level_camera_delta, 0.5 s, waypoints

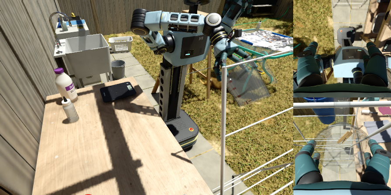R 328 296 511, 32 57 -76, -92 1 -38, 112, tips 19 -69 129, 19 69 128, -19 67 129, -19 -68 129. L 460 167 903, 0 100 0, -92 0 -39, 112, tips 19 66 131, 19 -66 131, -19 -66 131, -19 66 131. Camera 1513, -2 62 78, 100 3 0

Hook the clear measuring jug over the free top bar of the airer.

R499497501501500500495t500512504i501480506m500482505r501516505 L500500499
